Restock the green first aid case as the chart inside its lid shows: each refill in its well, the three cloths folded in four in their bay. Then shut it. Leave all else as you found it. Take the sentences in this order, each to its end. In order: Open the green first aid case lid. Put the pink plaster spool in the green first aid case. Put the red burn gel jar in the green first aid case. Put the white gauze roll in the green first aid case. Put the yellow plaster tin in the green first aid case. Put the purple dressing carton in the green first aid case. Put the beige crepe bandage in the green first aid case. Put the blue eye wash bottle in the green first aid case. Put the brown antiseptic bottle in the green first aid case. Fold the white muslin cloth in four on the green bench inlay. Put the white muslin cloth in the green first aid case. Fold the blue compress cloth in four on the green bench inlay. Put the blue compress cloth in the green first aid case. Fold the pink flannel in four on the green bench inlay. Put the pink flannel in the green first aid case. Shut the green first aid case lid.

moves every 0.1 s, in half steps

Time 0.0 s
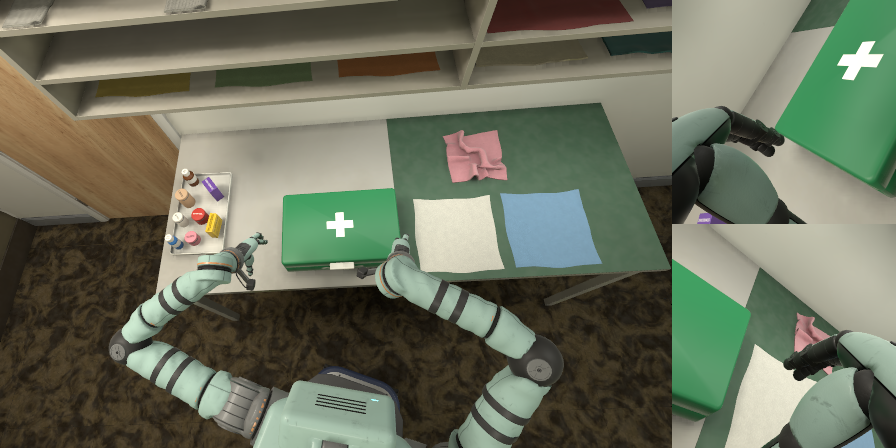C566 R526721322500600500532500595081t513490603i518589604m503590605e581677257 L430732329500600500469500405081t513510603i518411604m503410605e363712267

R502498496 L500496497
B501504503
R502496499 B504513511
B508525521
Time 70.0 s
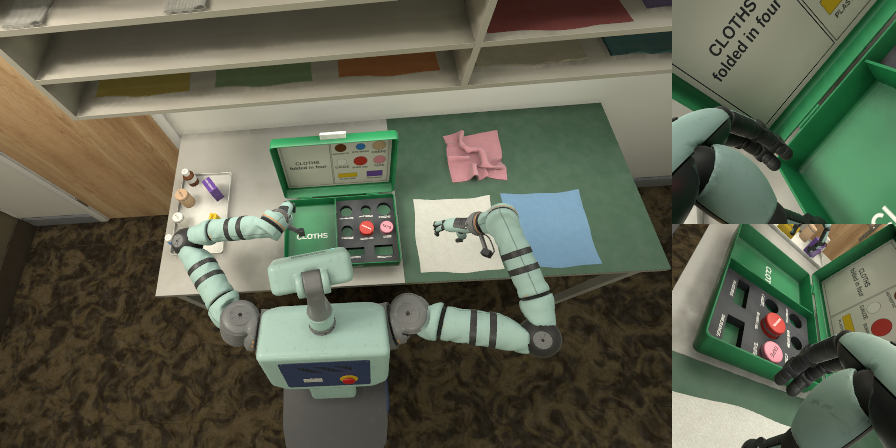C566 R569753348500600500409500542048t513509604i518569606m503570605e606723271 L443766372501600500497500400048t513490605i518430605m503428605e372741343

L400496504500484500500t500494500i500504500m500503500
L403498504498484501500t500503500i500499500m500501500
L406496504500486503500t500502500e445504433
L412496505500486503500e452506435
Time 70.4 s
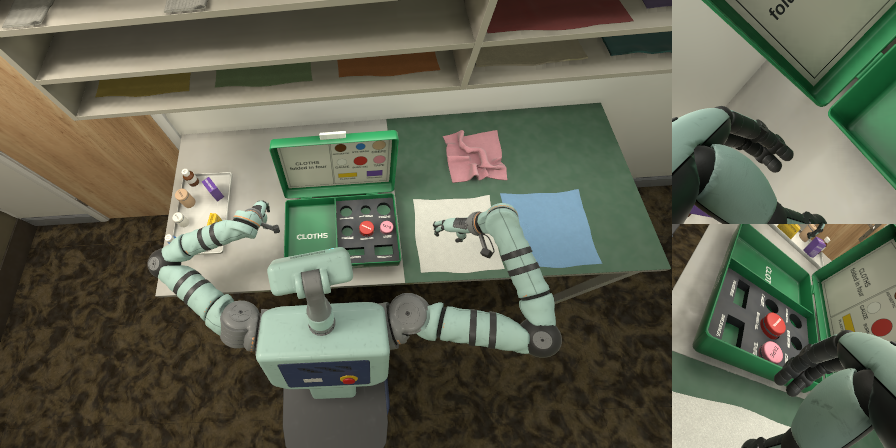C566 R569753348500600500409500542048t513509604i518569606m503570605e606723271 L422765374500600500508500400048t513491605i518430605m503430605e357741327

L413498506500488500500
L410498506500488500500
L406498507501488502500
L402500508501488502500
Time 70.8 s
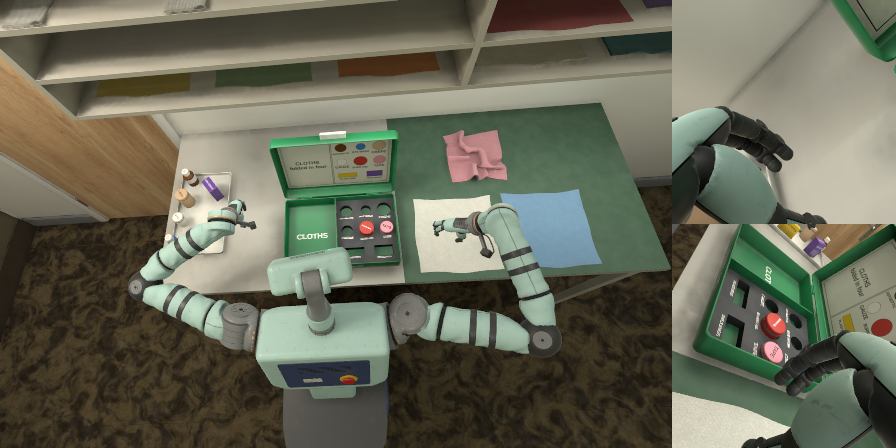C566 R569753348500600500409500542048t513509604i518569606m503570605e606723271 L402765376501600500517500401049t513491605i518430605m503430605e347739310

L397500509500488503500e477474427
L396500511498486501500e485466431
L394502512500486500500e495456439
L393502513501488502500e498470452
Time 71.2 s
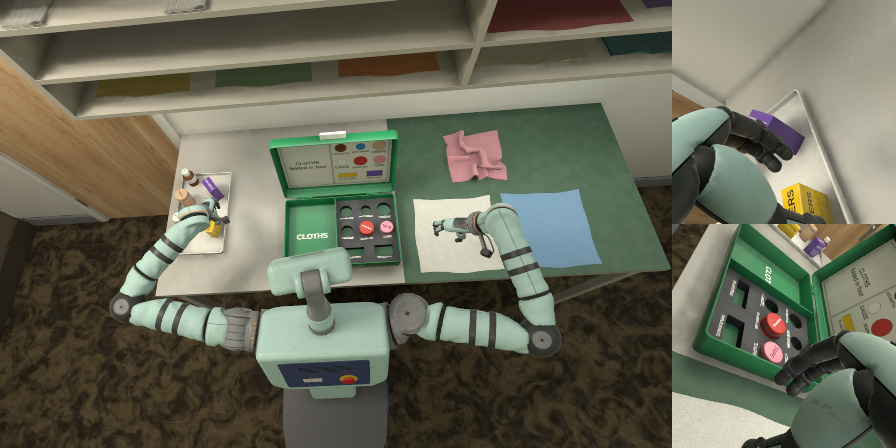C566 R569753349500600500409500542048t513509604i518569606m503570605e606723271 L378766379500600500526500403049t513491605i518429605m503430605e344730294

L396502511501488502500e494512471
L400508509500488500500
L401508511500488500500
L408508510500490503500
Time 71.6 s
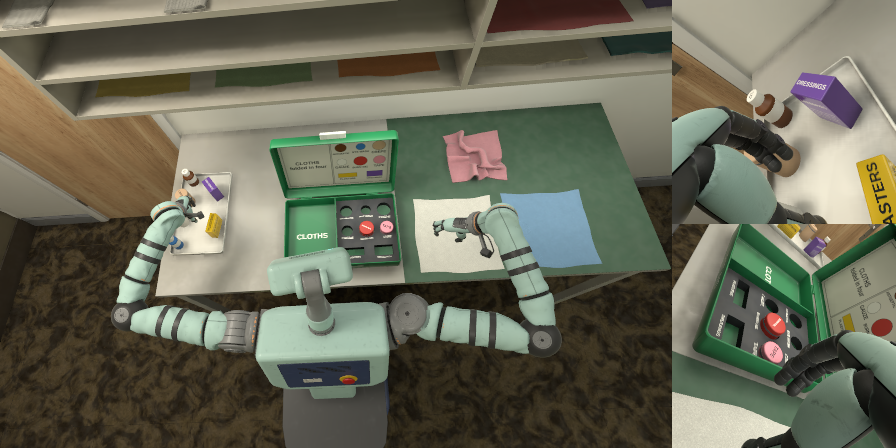C566 R569753349500600500409500542048t513509604i518569606m503570605e606723271 L356768382501600500534500406049t513491605i518429605m503430605e343736290

L417508508500490503500
L430508507501490502500
L441510505501492502500
L453510504
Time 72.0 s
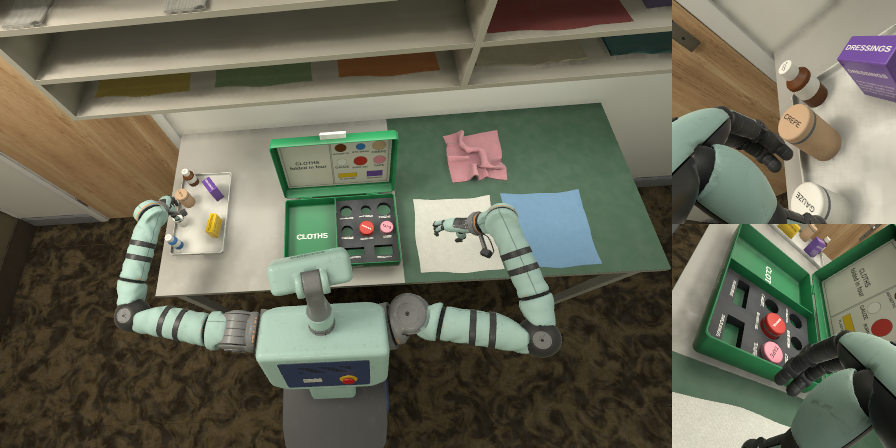C566 R569753348500600500409500542048t513509604i518569606m503570605e606723271 L341770384500600500539500408049t513491605i518429605m503430605e342739290

L467510502500496500500
L480512499
L490514498e500518503
L496522498e500522506
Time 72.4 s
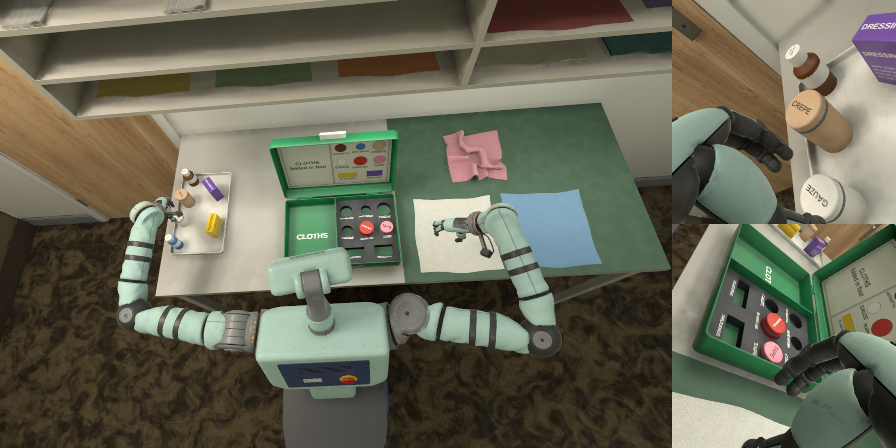C566 R569753348500600500409500542048t513509604i518569606m503570605e606723271 L337773385500600500541500409049t513491605i518429605m503430605e342742290

L497528497e500522503
L499534496
L499536496
L500532497
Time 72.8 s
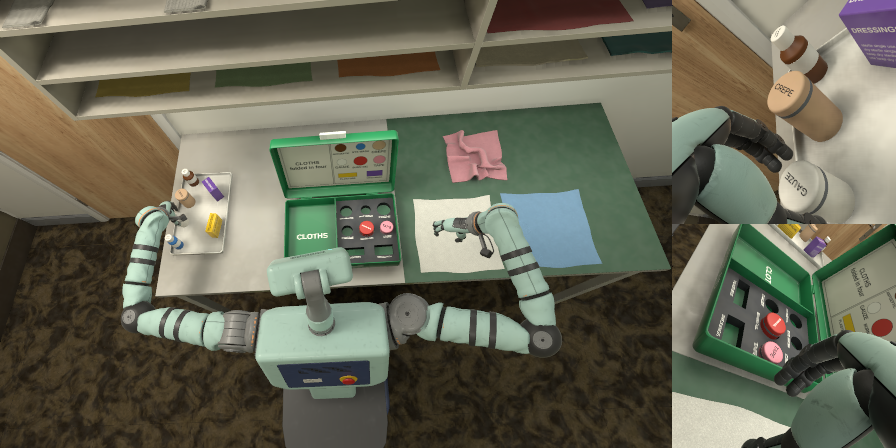C566 R569753348500600500409500542048t513509604i518569606m503570605e606722271 L336782385500600500541500409049t513491605i518429605m503430605e342747290

L502520499
L500508497
hold
hold
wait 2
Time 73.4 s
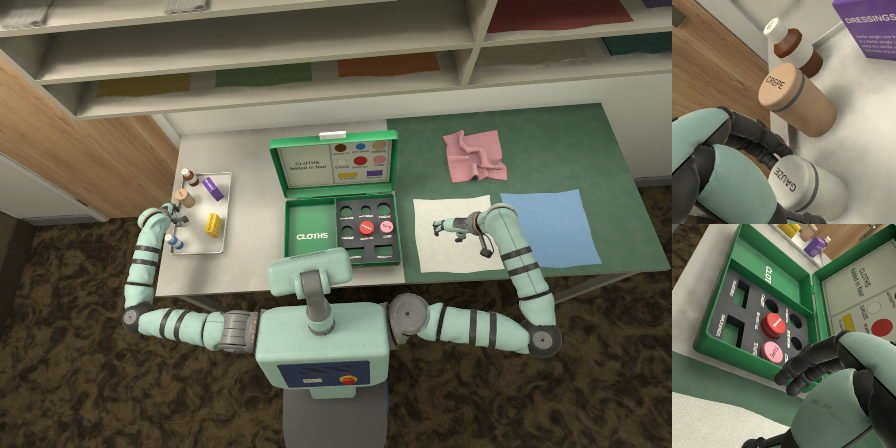C566 R569753348500600500409500542048t513509604i518569606m503570605e606722271 L336784385500600500541500409049t513491605i518429605m503430605e342749289

hold
L503496497
hold
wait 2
Lt500496500i500505500m500505500
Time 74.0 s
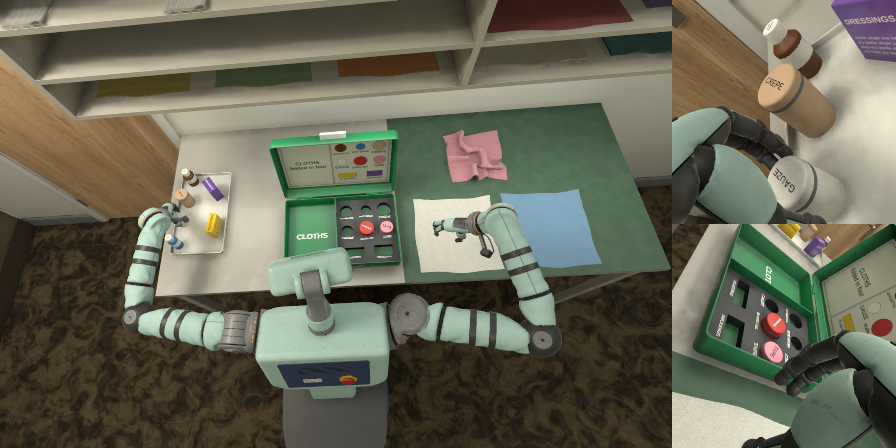C566 R569753348500600500409500542048t513509604i518569606m503570605e606722271 L336784385500600500541500409049t513491605i518430605m503430606e342749289

hold
Lt500496500m500505500
Lt500496500i500505500m500506500
Lt500496500i500505500m500506500
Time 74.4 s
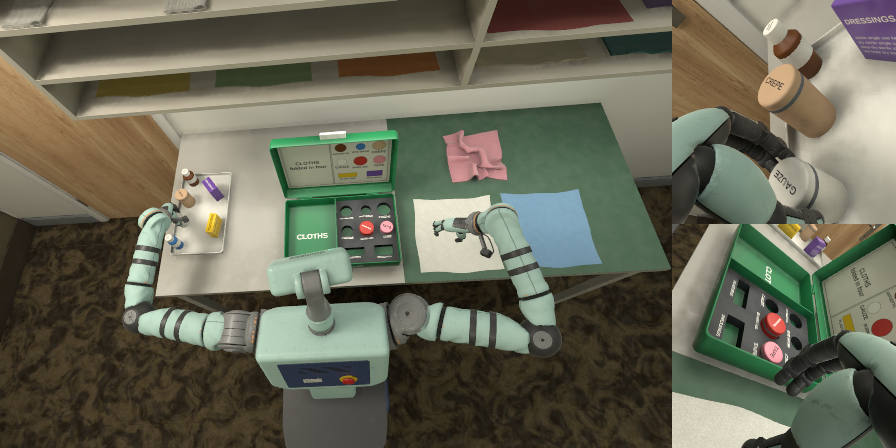C566 R569753348500600500409500542048t513509604i518569606m503570605e606722271 L336784385500600500541500409038t513487605i518436606m503437606e342749289

Lt500496500i500505500m500506500
Lt500496500i500506500m500506500
Lt499500500i500503500m500501500
Lt500494499i500503499m500502499
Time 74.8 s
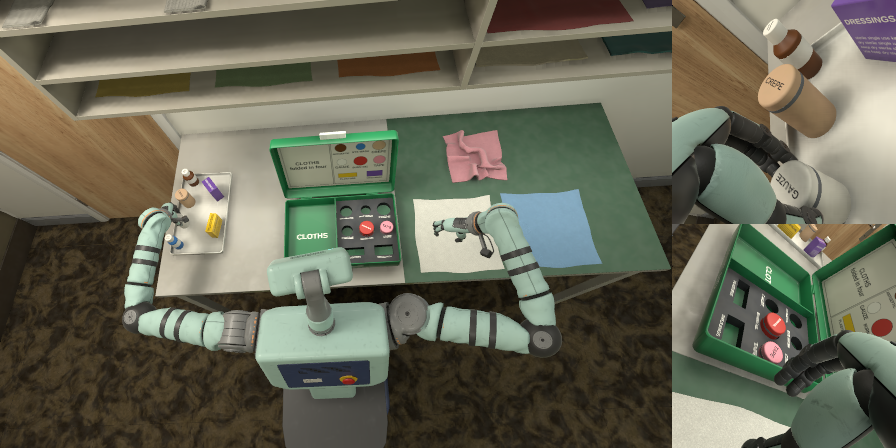C566 R569753348500600500409500542048t513509604i518569606m503570605e606722271 L336784385500600500541500409034t513486605i518440606m503440606e342749289

Lt501488498i500505499m500503499
Lt501484497i500508498m500504498
Lt501486497
Lt501485497i499510498m501507498
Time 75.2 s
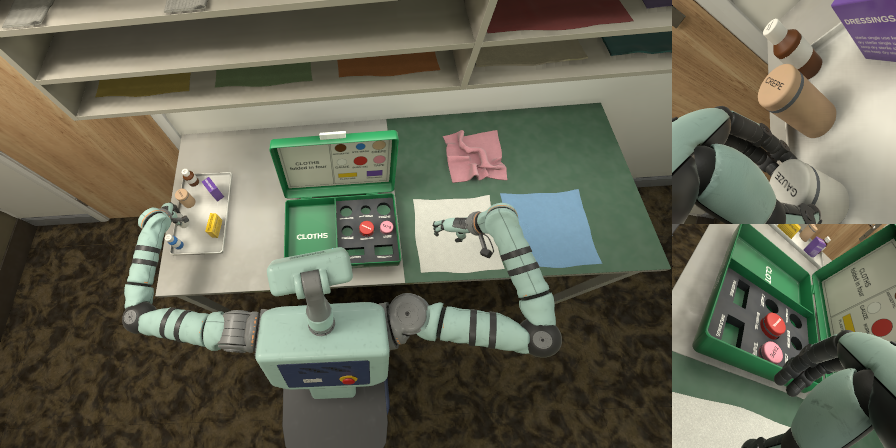C566 R569753348500600500409500542048t513509604i518569606m503570605e606722271 L336784385500600500541500409030t513483604i518440605m503440605e342749289

Lt501486497
hold
hold
Le502520509
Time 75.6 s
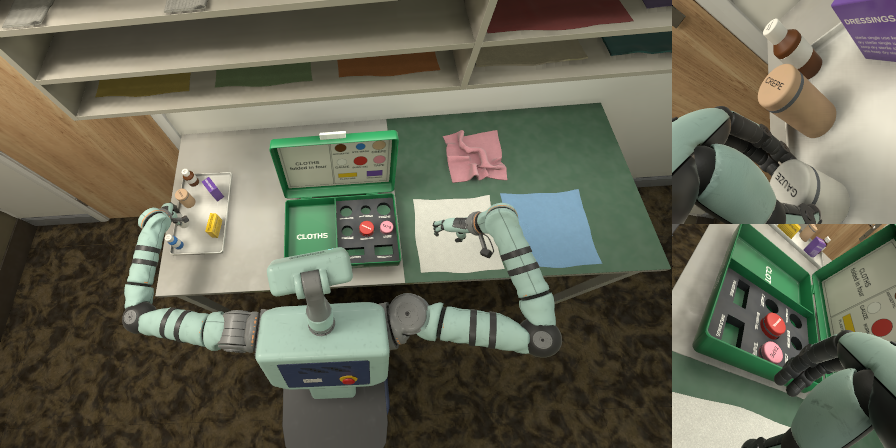C566 R569753348500600500409500542048t513509604i518569606m503570605e606722271 L336784385500600500541500409030t513483604i518441605m504441605e342749289

Le505546512
Le509560516
Le513562521
L500488497e511538519
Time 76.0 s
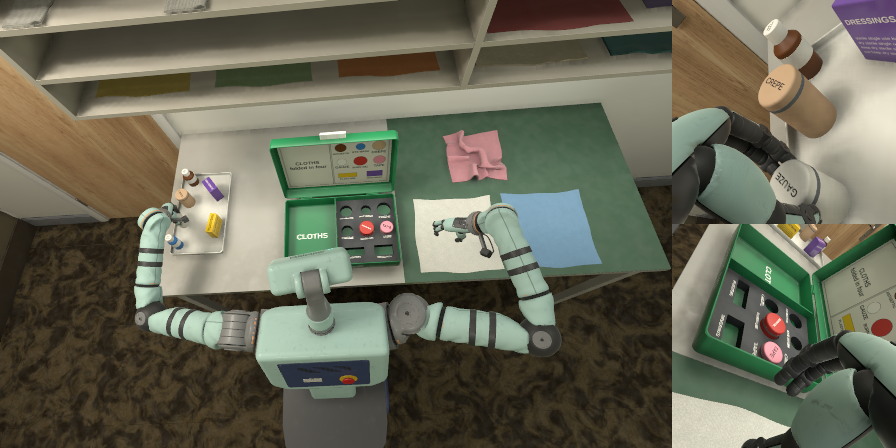C566 R569753349500600500409500542048t513509604i518569606m503570605e606723271 L336784385501600500541500409030t513483604i518441605m504441605e344760292

L500474497e503504513
L502456499e498478513
L503442497e496468514
L503440497
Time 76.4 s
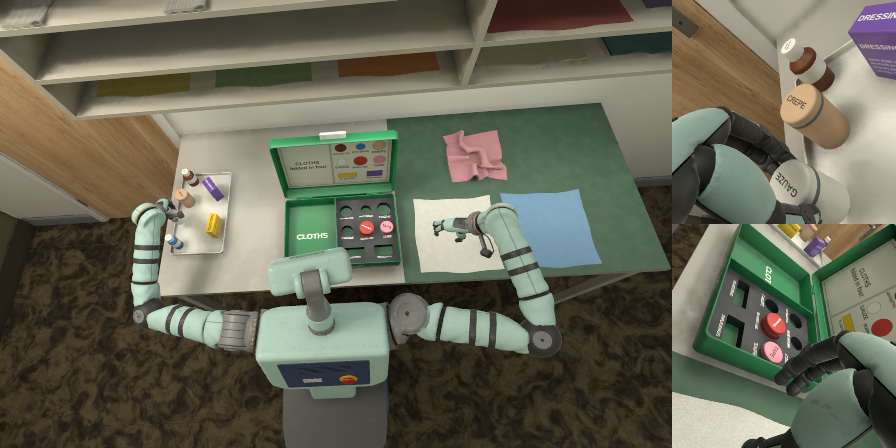C566 R569753348500600500409500542048t513509604i518569606m503570605e606723271 L337774385500600500541500409030t513483604i518441605m504441605e344757294

L503446495
L503454495
L505468496
L513478494
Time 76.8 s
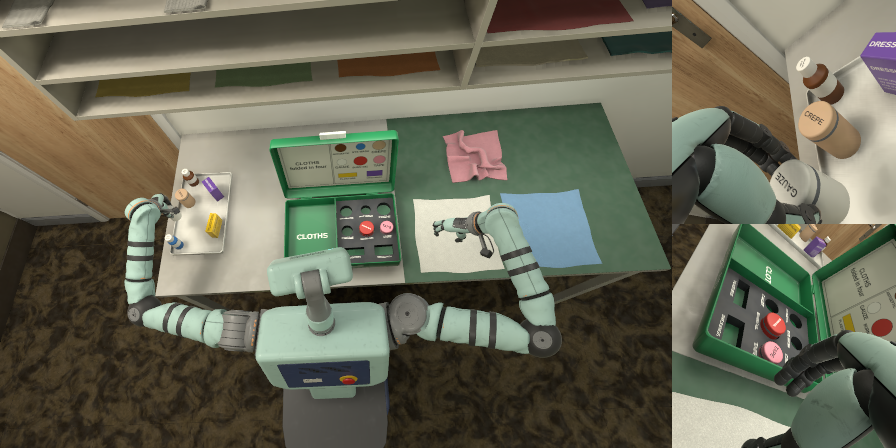C566 R569753348500600500409500542048t513509604i518569606m503570605e606723271 L338766384500600500541500409030t513483604i518441605m504441605e343751295

L525482492500502500500
L539484487500504500500
L554486486500506500500
L567488482500508500500
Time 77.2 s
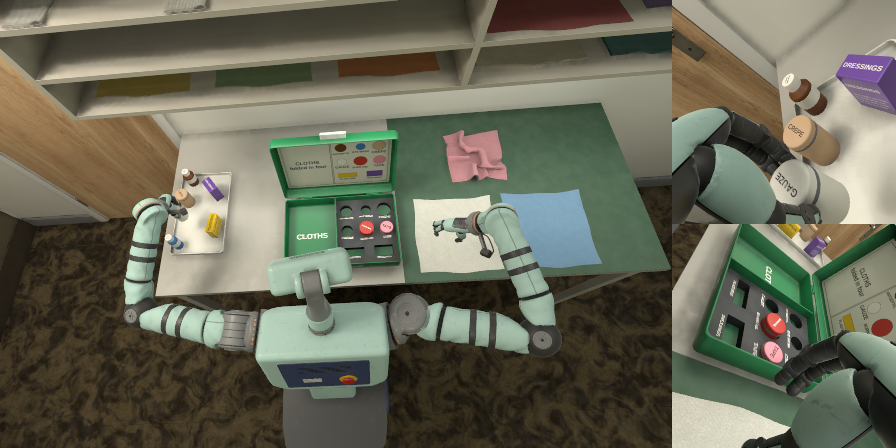C566 R569753348500600500409500542048t513509604i518569606m503570605e606723271 L348763382499600500538501407030t513483604i518441605m504441605e343748293

L578488480500508500500e500486500
L588488480499510498500
L595490479499510498500
L601490479500510497500
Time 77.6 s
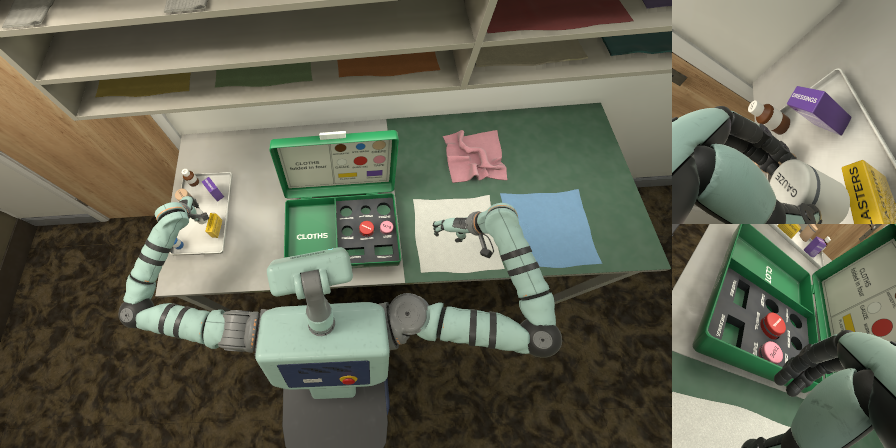C566 R569753348500600500409500542048t513509604i518569606m503570605e606722271 L368761378499600500531500405030t513483604i518441605m504441605e343743292

L605490478500512497500e506456516
L608492478499514498500e508456525
L609492480499514498500e511468541
L606492483500512497500e512500563
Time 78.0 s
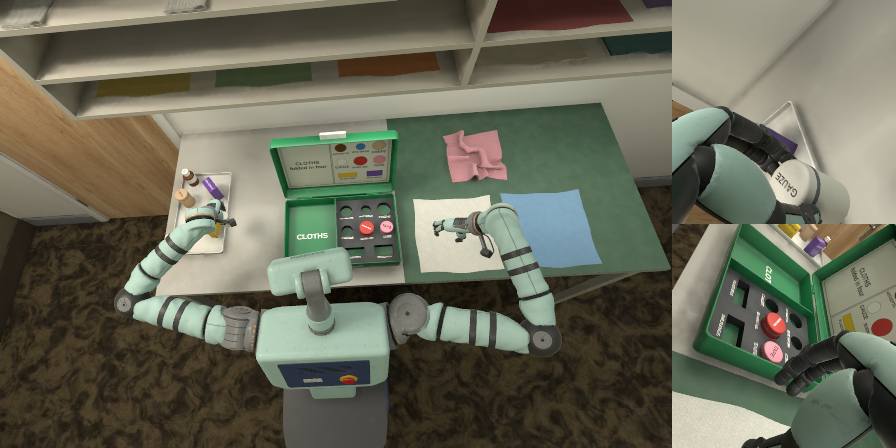C566 R569753348500600500409500542048t513509604i518569606m503570605e606723271 L391760374499600500522500402030t513483604i518441605m504441605e344733298

L605494484500512497500e519524581
L600494488500514497500e526524586
L594496490500514497500e535520586
L593496491502512499500e539514585
